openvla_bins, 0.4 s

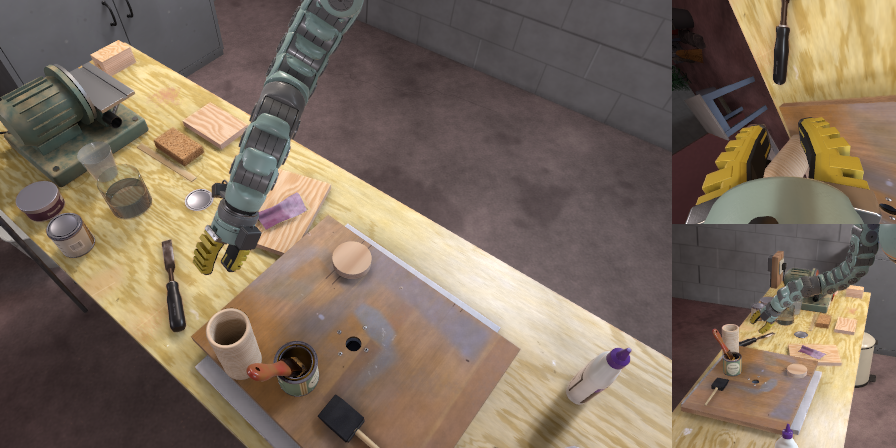R -211 70 846, -42 83 38, 66 -2 75, 33. Camera 872, -1 -60 -80

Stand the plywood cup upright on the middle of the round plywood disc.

129 144 83 86 200 147 92
